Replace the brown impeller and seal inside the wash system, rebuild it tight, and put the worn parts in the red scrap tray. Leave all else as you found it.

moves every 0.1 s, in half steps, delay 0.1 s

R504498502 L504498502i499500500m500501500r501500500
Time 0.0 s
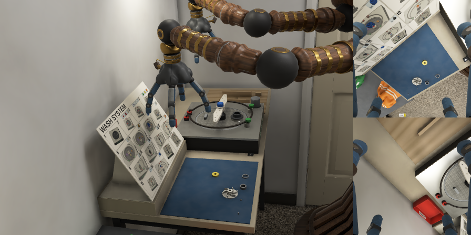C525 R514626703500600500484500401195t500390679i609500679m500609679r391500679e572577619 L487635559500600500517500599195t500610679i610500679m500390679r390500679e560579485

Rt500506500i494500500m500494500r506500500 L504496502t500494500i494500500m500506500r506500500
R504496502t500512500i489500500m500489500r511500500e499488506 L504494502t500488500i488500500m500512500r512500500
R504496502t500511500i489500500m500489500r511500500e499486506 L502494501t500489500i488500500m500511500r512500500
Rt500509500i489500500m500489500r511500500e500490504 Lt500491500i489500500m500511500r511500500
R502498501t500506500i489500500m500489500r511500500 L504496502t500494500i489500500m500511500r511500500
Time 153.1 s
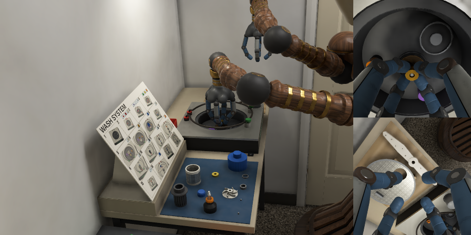C525 R589640713500600500474500403055t500463679i537500679m500538679r463500679e590594613 L531688633500600500593500462017t500518678i518500679m500482678r482500678e552611531

L503496499500402500500e511472506
L502496501502402501500
L502496501502402501500e513470509
L502496501500402500500
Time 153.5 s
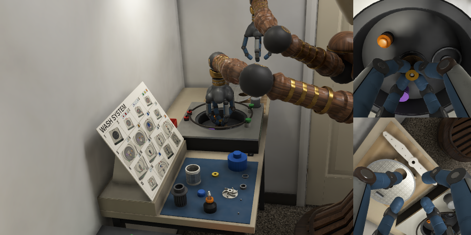C525 R589640713500600500474500403055t500463679i537500679m500538679r463500679e590594613 L531688633500600500590500544017t500518678i518501679m501482679r482500678e555604532

L502496501500404500500e513470514
L502496501500404500500
L503496499500432500500
L503496499500472500500
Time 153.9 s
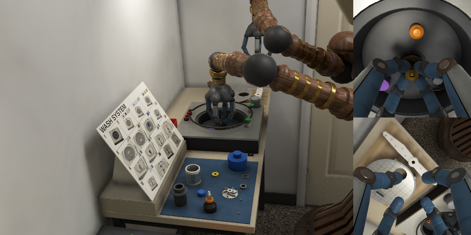C525 R589640713500600500474500403055t500463679i537500679m500538679r463500679e590594613 L531688633500600500536500593017t500518678i518501679m501482679r482500678e558596535

hold
Lt500486492i478500488m499520488r521502488
Lt500488493i481500489m499517490r518502489
Lr518502490
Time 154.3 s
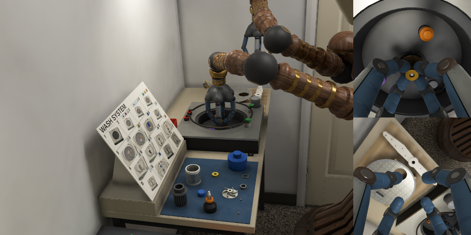C525 R589640713500600500474500403055t500463679i537500679m500538679r463500679e590594613 L531688633501600500524500597017t500518678i519501679m501482679r482500679e558595535

hold
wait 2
L504496500500502500500t500492496i487500494m500512494r512501494
L503496499500504500500t500498499i497500499m500503499r503500499e494514499
L503496499500506500500t500501500i501500500m500499500r499500500e488524496
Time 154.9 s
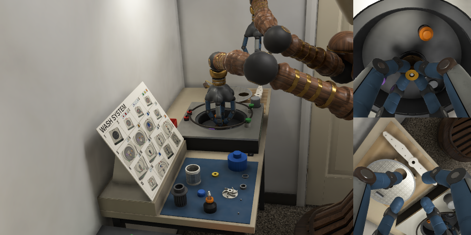C525 R589640713500600500474500403055t500463679i537500679m500538679r463500679e590594613 L532688633500600500526500597018t500519679i519500679m500481679r482500679e558595535

L503496499500510500500t500501500m500499500r499500500e485530494
L503498499500516500500t500502499i501500499m500498499r498500499e480540494
L502498501500528500500t500502499i502500499m500498499r498500499e479548493
L502498501500556500500t500507500i507500499m500493499r493500500
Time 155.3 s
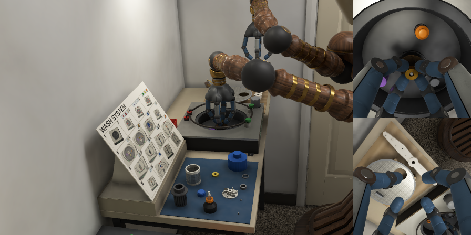C525 R589640713500600500474500403055t500463679i537500679m500538679r463500679e590594613 L532687633500600500533500594022t500521679i521500680m500479679r480500679e556601533

L503500499500582500500i508500499r493500500
L503500499500594500500i505500500e486536497
L503500499499598502500
L503498499499598502500e488532501
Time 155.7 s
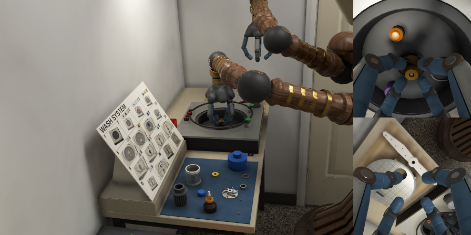C525 R589640713500600500474500403055t500463679i537500679m500538679r463500679e590594613 L532687633500600500584500555035t500528679i528500679m500473678r473500679e552609531

L502498501500598500500
L500500500500598500500e489532499
L502500501500596500500
L503498499500596500500e492526502
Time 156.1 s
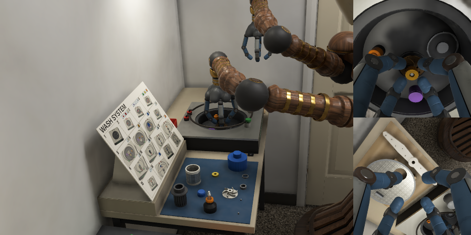C525 R589640713500600500474500403055t500463679i537500679m500538679r463500679e590594613 L532687633500600500599500483036t500528679i528500679m500472678r472500679e550616530

L503498499500594500500
L501498498499592502500e493524505
L502500501500590500500
L504500502500588500500e497510505
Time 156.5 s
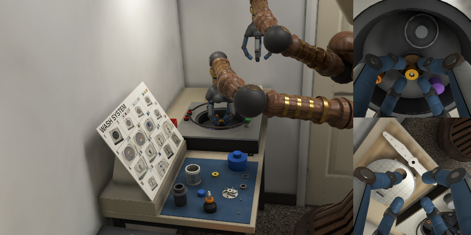C525 R589640713500600500474500403055t500463679i537500679m500538679r463500679e590594613 L531687633500600500569500428036t500528679i528500679m500472678r472500679e549621530

L502500501499588502500e500500504
L503496499499590502500
L503498499500592500500e495520504
L503500499500592500500
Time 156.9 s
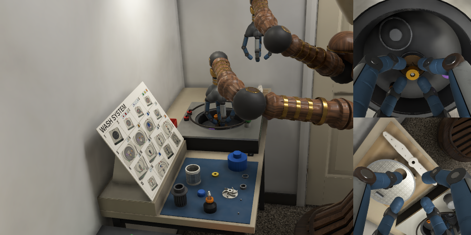C525 R589640713500600500474500403055t500463679i537500679m500538679r463500679e590594613 L532687633500600500499500400036t500528679i528500679m500472678r472500679e548623530

L502498501500592500500e495520504
L502498501500592500500
L503498499499592502500e495520504
L503500499499594502500e496518503
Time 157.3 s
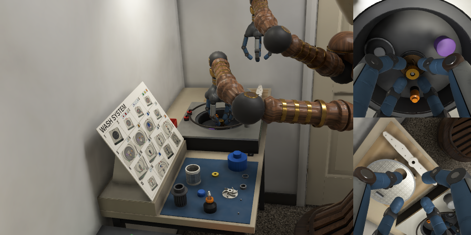C525 R589640713500600500474500403055t500463679i537500679m500538679r463500679e590594613 L532687633500600500434500425036t500528679i528500679m500472678r472500679e547627531

L503498499500594500500
L501500498500592500500e497518501
L500500500500592500500
L502498501500592500500e498512504
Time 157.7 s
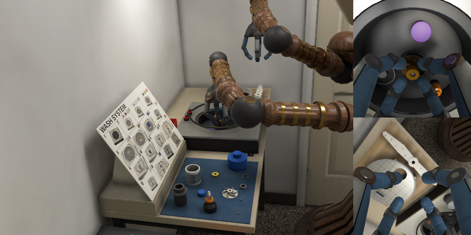C525 R589640713500600500474500403055t500463679i537500679m500538679r463500679e590594613 L531687633500600500401500487036t500528679i528500679m500472678r472500679e546631531

L504498500500592500500
L503498499499594502500e497518505
L502500501502594501500e497518505
L502498501502592501500
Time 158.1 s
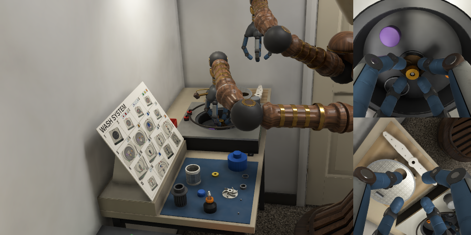C525 R589640713500600500474500403055t500463679i537500679m500538679r463500679e590594613 L532687633500600500417500555036t500528679i528500679m500472678r472500679e546634532

L503498499500578500500e499508502
L503498499500542500500
hold
hold
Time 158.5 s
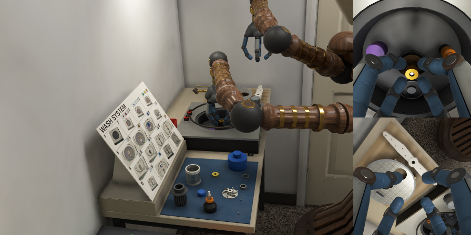C525 R589640713500600500474500403055t500463679i537500679m500538679r463500679e590594613 L532687633500600500450500586036t500528679i528500679m500472678r472500679e546636532

hold
hold
L503500499
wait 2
L500500500500498500500t500498500i498500500r501500500
L500500500500496500500t500495500i495500500m500504500r504500500
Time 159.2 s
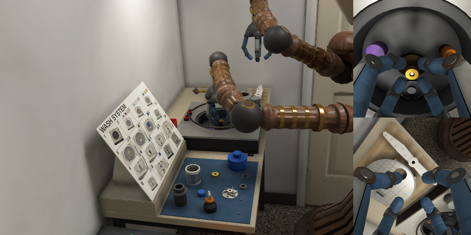C525 R589640713500600500474500403055t500463679i537500679m500538679r463500679e590594613 L532687633500600500449500586036t500528679i528500679m500472678r472500679e546636532

L502498501500494500500t500495500
L502498501500492500500t500495500i495500500r505500500
L503498499499484502500t500495500i495500500m500504500r505500500
L503500499499472502500t500495500i495500500m500504500r505500500e501490503
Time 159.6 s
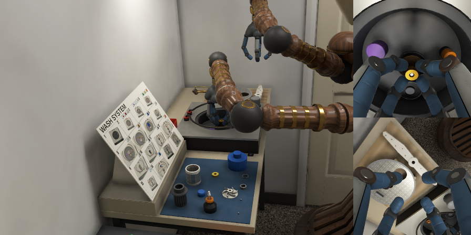C525 R589640713500600500474500403055t500463679i537500679m500538679r463500679e590594613 L531687633501600500445500584027t500522679i524500679m500475678r476500679e546636532

L502498501500446500500t500495500i494500500m500504500r505500500e505462498
L501498498500420500500t500500499i499500499m500504500r505500500e507456495
L501498498500408500500t500497499i496500498m500502499r503500499
L501498498500408500500t500490494i486500492m500512493r513500492e503486499
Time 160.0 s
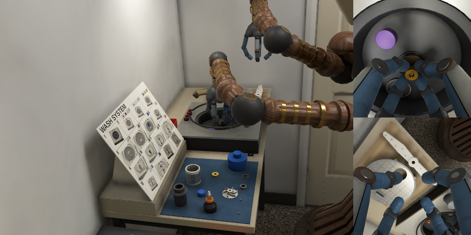C525 R589640713500600500474500403055t500463679i537500679m500538679r463500679e590594613 L531687633500600500417500556021t500519680i521500680m500478679r480500680e547629531

L501498498500408500500t500483491i476499487m500520488r521500487e504482497
L503498499500406500500t500481489i473500483m500525485r526500483
L503496499500406500500e504484502
L504496500500406500500r525500484
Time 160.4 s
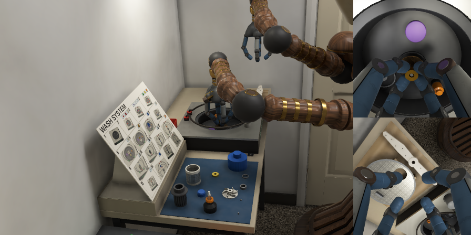C525 R589640713500600500474500403055t500463679i537500679m500538679r463500679e590594613 L531688633500600500402500479017t500517678i519500679m500480678r482500678e547626531

L504496500500408500500e504482500
L503496499500410500500i475501484e501496503
L502496501500412500500
L502496501500412500500e502492501
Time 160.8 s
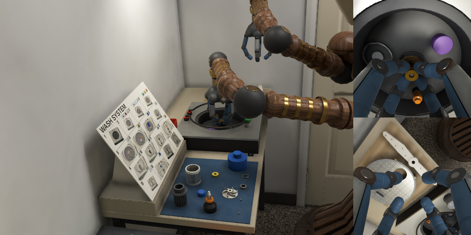C525 R589640713500600500474500403055t500463679i537500679m500538679r463500679e590594613 L531688633500600500439500421017t500517678i518499678m499481678r482501678e548622531

L504496502500410500500
L504496502500408500500e505482503
L502496501502406501500
L502496501502404501500e507476499
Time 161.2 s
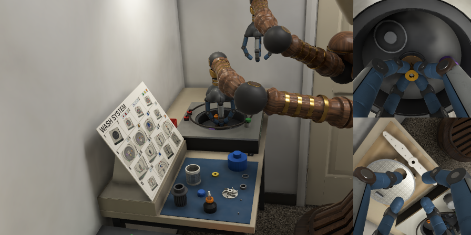C525 R589640713500600500474500403055t500463679i537500679m500538679r463500679e590594613 L531688633500600499495500400017t500517679i518500678m499481678r482501678e549619531

L502496501500402500500
L501496503500402500500i475502485m502523486r525499484e508476506
L502496501500404500500
L502496501502404501500e509474505
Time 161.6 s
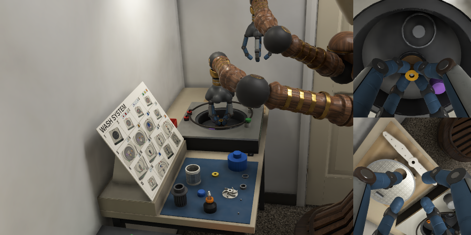C525 R589640713500600500474500403055t500463679i537500679m500538679r463500679e590594613 L531688633500600499571500430017t500518679i518500678m500481678r482501678e551613531

L502496501502402501500
L502496501500402500500e510470510
L499496502500402500500
L500496500502402501500e511470508
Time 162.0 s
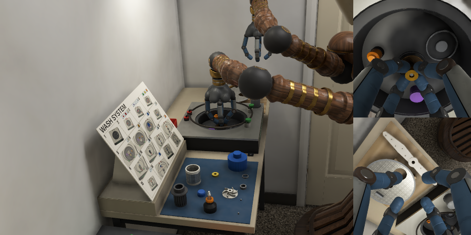C525 R589640713500600500474500403055t500463679i537500679m500538679r463500679e590594613 L532688633500600500599500487017t500517679i519500678m500481678r482500678e553606532

L500496500502404501500
L500496500500404500500e514470512
L500496500500402500500
L500496500499400502500e517468514
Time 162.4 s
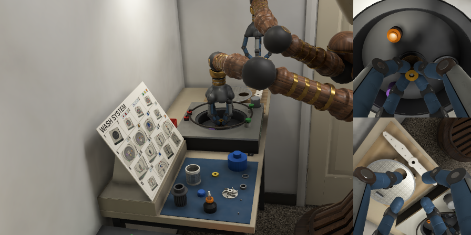C525 R589640713500600500474500403055t500463679i537500679m500538679r463500679e590594613 L532687633501600500581499558017t500518679i519500679m500481678r482500678e557599534

L500496500499400502500
L500496500500430500500e514476512
L501496498500472500500
hold
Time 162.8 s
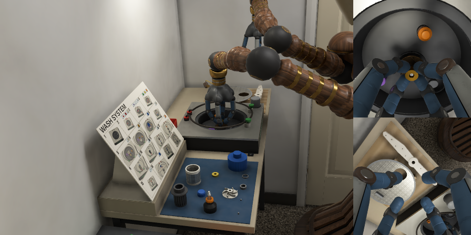C525 R589640714500600500474500403055t500463679i537500679m500538679r463500679e590594613 L531687633501600500525500597017t500517679i518500678m500481678r482500678e560592536

hold
Lt500488493i483502490m502516491r517499490e490514497
L501496498500504500500t500497499i496500498m500504498r504500498e487522495
L501496498500508500500t500501500i501500500m500499500r499500500e485526494
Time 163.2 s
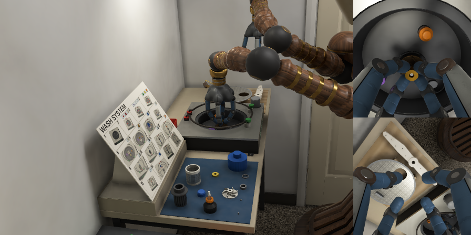C525 R589640714500600500474500403055t500463679i537500679m500538679r463500679e590594613 L532687633501600500525500597018t500518679i519500679m500480678r481500678e560592536

L501496498500510500500t500501500i501500500m500499500r499500500e485528494
L503498499500516500500t500502499i502500499m501498499r499500499e480538491
L503498499499528502500t500502499i502500499r498499499e476548489
L503498499499556502500t500507499i507500500m500493500r494499499
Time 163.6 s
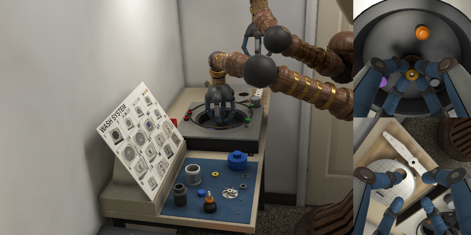C525 R589640714500600500474500403055t500463679i537500679m500538679r463500679e590594613 L531687633501600500533500595022t500520679i521500679m499479678r479501679e557597534

L502500501500584500500t500507500r494499500e482542495
L502498501500596500500m500496502r495500501
L503498499500596500500m500499501e486536497
L503498499500596500500
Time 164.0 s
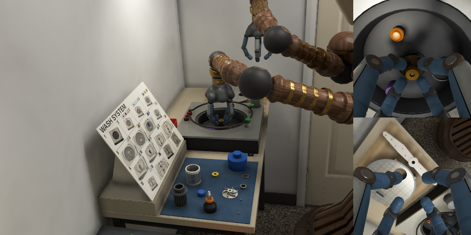C525 R589640713500600500474500403055t500463679i537500679m500538679r463500679e590594613 L531687633500600500584500555036t500528679i527500679m500472679r473500678e553606532

L502498501500598500500e488532501
L500500500500598500500
L503498499500598500500e489530503
L503498499500596500500
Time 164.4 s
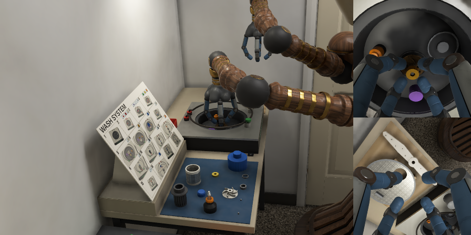C525 R589640713500600500474500403055t500463679i537500679m500538679r463500679e590594613 L531687633500600500600500492036t500528679i527500679m500473679r473500679e551613531

L503498499499596502500e491528504
L502500501499596502500
L502498501500596500500e493524505
L502498501500594500500
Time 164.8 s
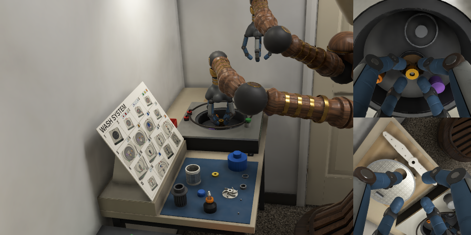C525 R589640713500600500474500403055t500463679i537500679m500538679r463500679e590594613 L531687633500600500568500427036t500528679i527500679m500473679r473500679e549619530

L503496499500590500500e494518506
L503498499500586500500e498504504
L503498499499586502500
L503498499499590502500e496516503
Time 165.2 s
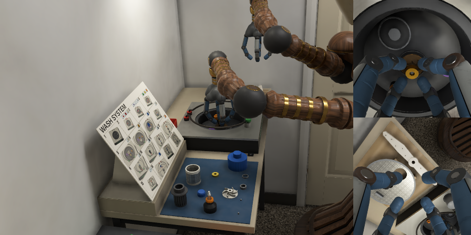C525 R589640713500600500474500403055t500463679i537500679m500538679r463500679e590594613 L531686633500600500497500400036t500528679i527500679m500473679r473500679e548622530

L502498501500592500500
L502498501500592500500e495520504
L503500499500592500500
L503496499500592500500e495520504
